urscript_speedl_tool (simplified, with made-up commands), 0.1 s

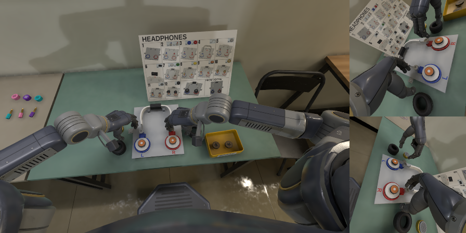R 15 579 269, 1 100 0, -93 1 37, 52, tips 15 14 125, 24 80 125, 6 80 125, -10 40 66, -21 39 60. L -190 578 263, 0 100 0, -58 0 -81, 51, tips 15 -13 124, 24 -80 125, 7 -80 125, -10 -40 66, -21 -40 59. Base. Head -5 60. Camera 1456, 0 87 50, 100 0 0

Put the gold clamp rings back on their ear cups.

right: speedl(in_tool([-0.115, -0.062, 0.005, -0.01, 0.03, -1.13]), a=5)
right: rq_move(117)
right: set_thumb([0.000, 0.000, 0.000])
right: set_index([0.000, 0.000, 0.000])
right: set_middle([0.000, 0.000, 0.000])
right: set_ring([0.000, 0.000, 0.000])
right: set_little([0.000, 0.000, 0.000])
left: speedl(in_tool([-0.177, 0.001, 0.006, 0.00, 0.01, -0.18]), a=5)
left: rq_move(118)
left: set_thumb([0.000, 0.000, 0.000])
left: set_index([0.000, 0.000, 0.000])
left: set_middle([0.000, 0.000, 0.000])
left: set_ring([0.000, 0.000, 0.000])
left: set_little([0.000, 0.000, 0.000])
set_base([0.000, 0.000, 0.00])
set_head([0.00, 0.00])
